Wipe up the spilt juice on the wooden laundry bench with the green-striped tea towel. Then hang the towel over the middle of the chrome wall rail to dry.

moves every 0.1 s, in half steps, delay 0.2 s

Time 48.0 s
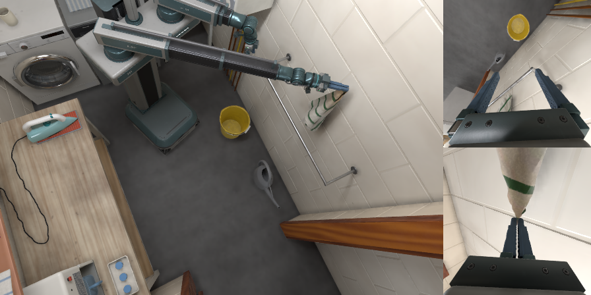C573 R682773410598505482518500598003e595770426 L579831483523597492533500594080e541770496

R473570492506502536500
R467568490507502534500
R461566489507502534500
R457566487507502534500
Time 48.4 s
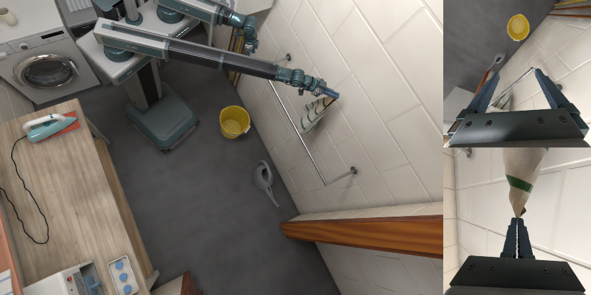C573 R677790408593531482519500598003e594770425 L579831483523597492533500594080e541770496

R449564486506502536500
R444560484507502534500
R437558478507502534500
R431554473507504534500
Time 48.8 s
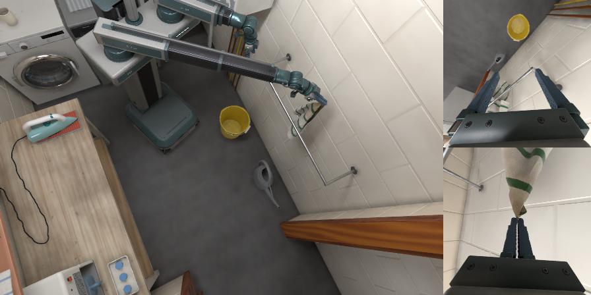C573 R668805405582554482521500598003e592770422 L579831483523597492533500594080e541770496

R423550467507506534500
R416544462508506532500
R413536454507508527500
R414528448506508525500
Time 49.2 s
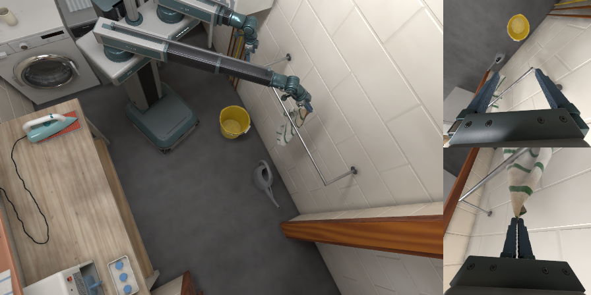C573 R652817399565574484524500597003e588770417 L579831483523597492533500594080e541770496

R417524450505508522500
R424518455505508518500
R436512467504506515500
R453508477504504511500
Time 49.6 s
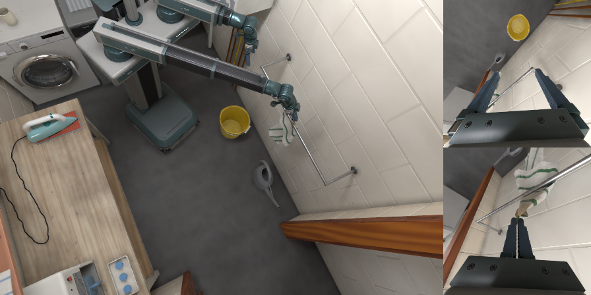C573 R634824388550585484530500595003e580770407 L579831483523597492533500594080e541770496

R476502489502502505500
R491498496
R496496498499502502500
hold
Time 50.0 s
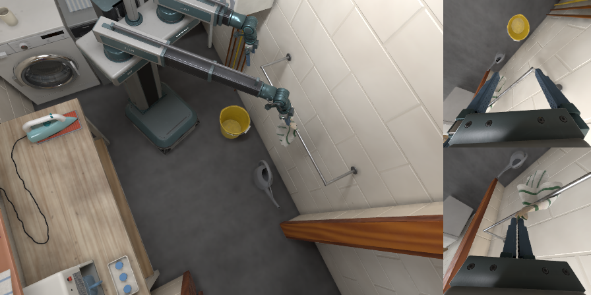C573 R626826384545588485532500595003e575770402 L579831483523597492533500594080e541770496

R497496501
hold
hold
R496496500
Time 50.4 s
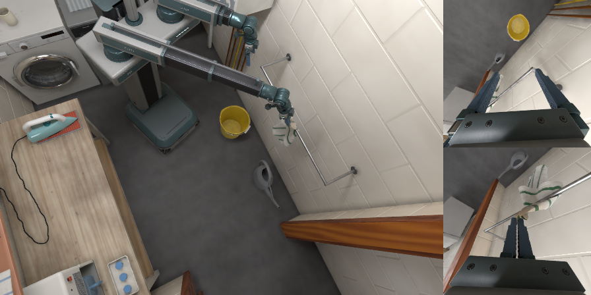C573 R626826384544588484533500594003e575770402 L579831483523597492533500594080e541770496

hold
R496494500
hold
R496494500
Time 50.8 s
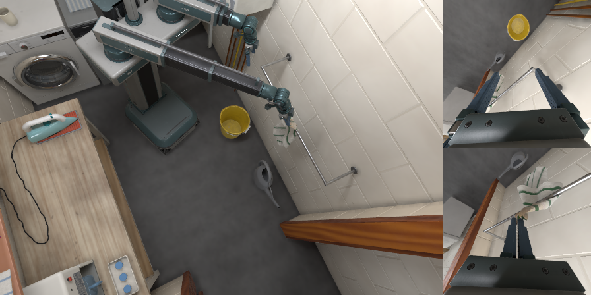C573 R626826384544588484533500594003e575770402 L579831483523597492533500594080e541770496

hold
hold
hold
hold
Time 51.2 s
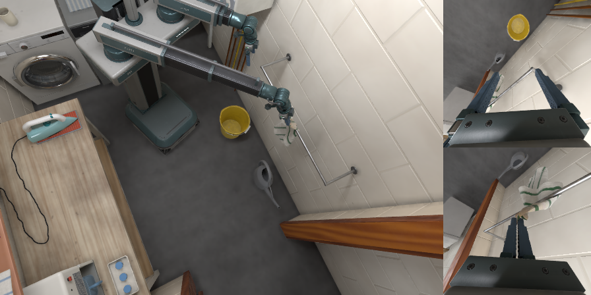C573 R626826384544588484533500594003e575770402 L579831483523597492533500594080e541770496

hold
hold
hold
hold
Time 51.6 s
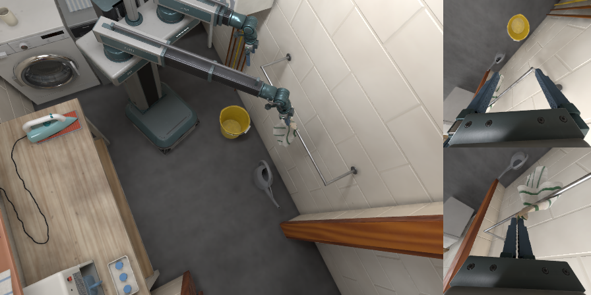C573 R626826384544588484533500594003e575770402 L579831483523597492533500594080e541770496

hold
hold
hold
hold
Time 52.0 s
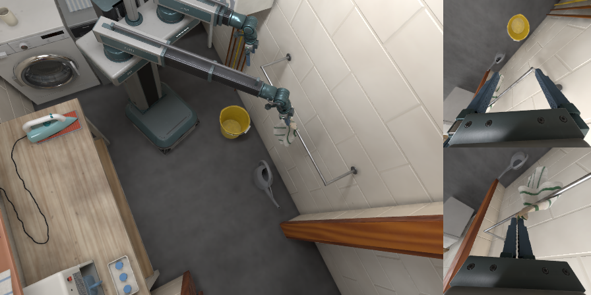C573 R626826384544588484533500594003e575770402 L579831483523597492533500594080e541770496

hold
hold
hold
hold
